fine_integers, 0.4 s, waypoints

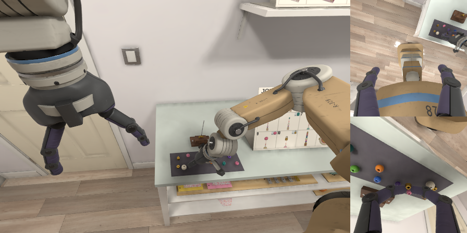R 374 -257 30, 37 7 -93, -18 98 0, 7, tips 0 -13 130, 0 11 131. L 284 23 383, 0 0 -100, 0 -100 0, 126, tips 0 75 146, 0 -74 147. Base. Camera 95 -35 608, 68 -29 -67, -40 -92 0
37386,-25663,3017,-2473,27482,499,729,0,-1284,12988,0,1106,13057,28358,2312,38348,-31392,-6,41,12610,0,7456,14601,0,-7404,14655,0,0,0

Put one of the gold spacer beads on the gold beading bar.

45667,-31995,14633,-4148,27319,858,0,0,-1133,12913,0,845,12907,28343,2279,38358,-31396,-6,19,12610,0,7457,14601,0,-7404,14655,3,1,1
